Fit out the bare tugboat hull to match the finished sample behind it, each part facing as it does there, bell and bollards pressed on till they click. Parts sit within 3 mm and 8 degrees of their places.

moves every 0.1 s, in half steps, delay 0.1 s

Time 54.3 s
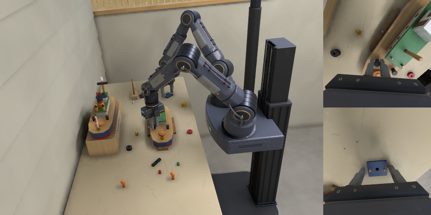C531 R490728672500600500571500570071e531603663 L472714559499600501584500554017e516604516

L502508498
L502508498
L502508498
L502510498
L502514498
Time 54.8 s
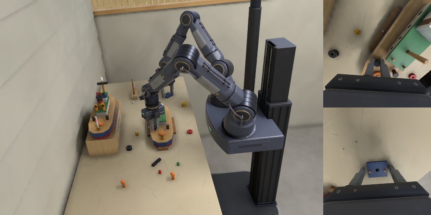C531 R490728672500600500571500570071e531603663 L472716559499600501584500554017e515605517

L502518498
L502520498500500500500
hold
hold
L502504496
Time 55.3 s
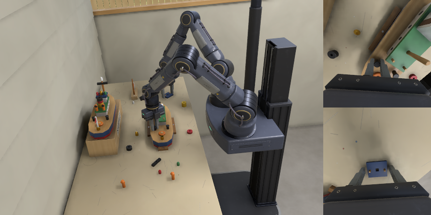C531 R490728672500600500571500570071e531603663 L472717559499600502584500554017e514605517

L503496496
R502498500
hold
L502494498
hold
R502498498502500500473 L502494498500500500512
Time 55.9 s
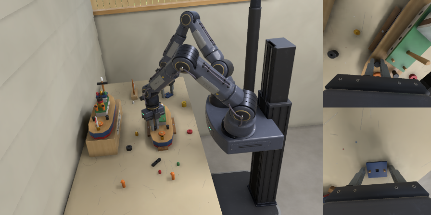C531 R490728672500600500571500570071e531603663 L472717559499600502584500554016e515605517

hold
R502498498500500500500
hold
hold
hold
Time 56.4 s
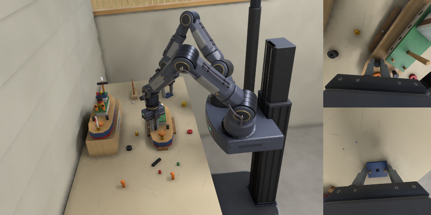C531 R490728672500600500571500570057e531603663 L472717559499600502584500554016e515605517

hold
hold
hold
hold
hold
R502476496 L502480498
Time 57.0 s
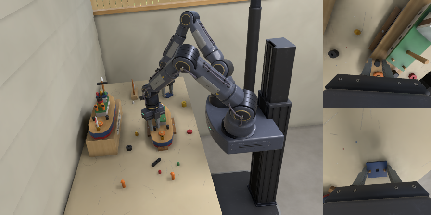C531 R490728672500600500571500570057e531603663 L472716559499600501584500554028e515605517

R501454488500502500500 L503458496
R498436470500510500500 L510450483500496500500
R496428450500516500500 L518458466500492500500
R494428432500520500500 L529470440500486500500
R492432418500522500500 L541482421500480500500
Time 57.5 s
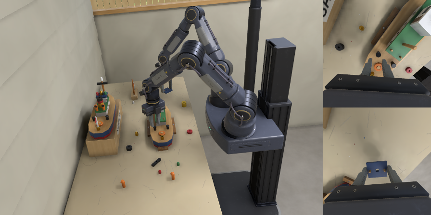C531 R489714665500600500577500564057e537596657 L474706554499600501582500558028e520600513

R490444413500524500500 L544494412500478500500
R489452409500524500500 L544504410500476498500
R489458405498526500500 L545510408500476498500
R490460402498526500500 L545514408500476500500
R490466400500526500500 L544518410498478500500
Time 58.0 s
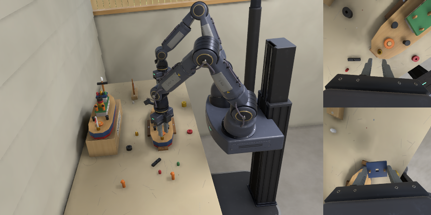C531 R485701641500600500590500544057e543590648 L486707530499600501568500574028e533593501

R488470401500524500500 L544524412498478498500
R488476401498526500500 L542528416500478498500
R488478399498526500500 L541530419500478500500
R488480401500526500500e470504471 L534532431500482500500
R491484404500524500500 L528532446498486500500
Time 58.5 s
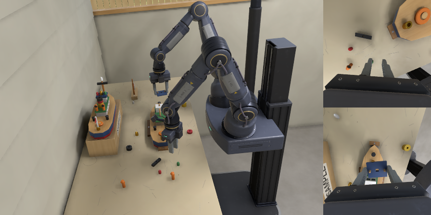C531 R482694614500600500597500522057e540588641 L496714508499600501551500586028e540592492

R490490415500522500500 L518530466498490500500
R491496429498518500500 L510524481500494500500
R496502448498514500500 L505514491
R498506466
R500506484500502500500
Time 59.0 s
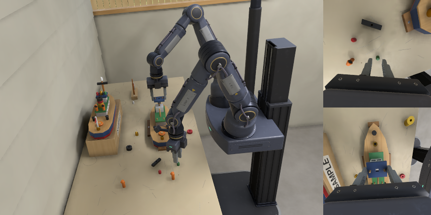C531 R479693595500600500600500506057e533589632 L499720501500600501546499589028e538594489

hold
hold
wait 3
R502500504 L500498504
hold
hold
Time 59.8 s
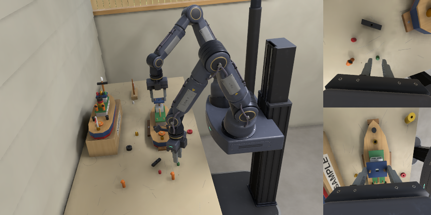C531 R479693593500600500600500505057e531590631 L499720501500600501546500589028e538594490

hold
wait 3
R502504500 L504518500
R502510500500500502500 L504536500498500498500
R500512500 L504540502
R500510500 L502530502
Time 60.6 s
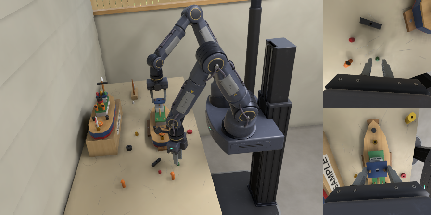C531 R479695594500600500600500505057e531590631 L500724501500600500546500589028e534596490

R502510502 L502516500
R502510502 L502504500
hold
R502500500
hold
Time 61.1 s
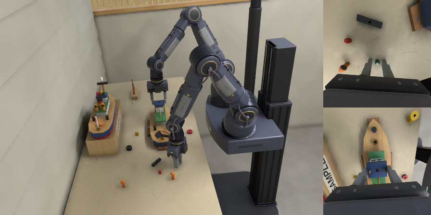C531 R479697594500600500600500505057e529591630 L500728501500600500546500589028e530598491

hold
R502504500
R502510502
R502514502
R502512502
R502508500
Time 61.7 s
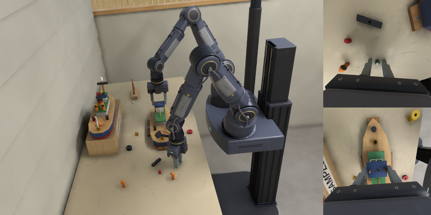C531 R479699594500600500600500505057e528591629 L500728501500600500546500589028e530598491

R502506500
hold
hold
R502500502500500500514 L502498502500500500472
hold
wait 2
